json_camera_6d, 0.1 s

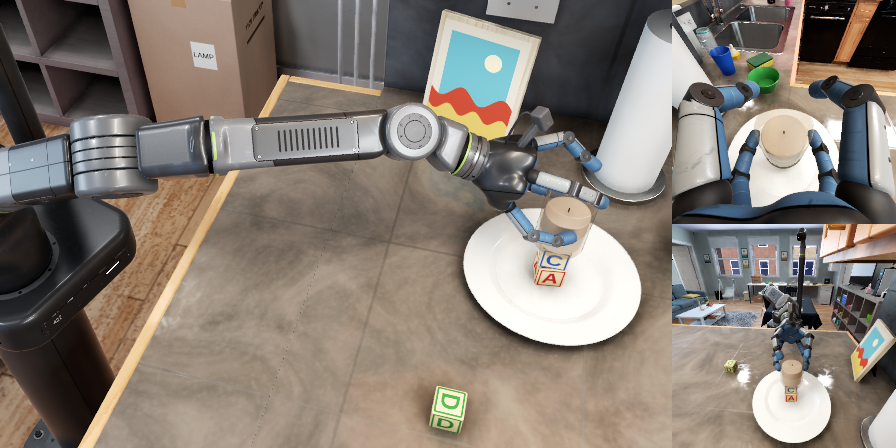R 323 -34 916, 93 33 18, -34 94 3, 82, tips 0 -47 146, 47 0 146, 4 51 147, -51 -4 147. Camera 824, 0 -68 -74
{"arm": {"position": [0.323, -0.034, 0.916], "rotation": [0.156, 0.090, -0.984, -0.337, 0.941, 0.032], "gripper": 0.082, "thumb": [0.000, -0.047, 0.146], "index": [0.047, 0.000, 0.146], "middle": [0.004, 0.051, 0.147], "ring": [-0.051, -0.004, 0.147]}}

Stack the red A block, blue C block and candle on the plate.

{"arm": {"position": [0.324, -0.036, 0.914], "rotation": [0.157, 0.091, -0.983, -0.338, 0.941, 0.033], "gripper": 0.071, "thumb": [0.000, -0.052, 0.146], "index": [0.052, 0.000, 0.146], "middle": [-0.025, 0.013, 0.131], "ring": [-0.013, 0.025, 0.131]}}
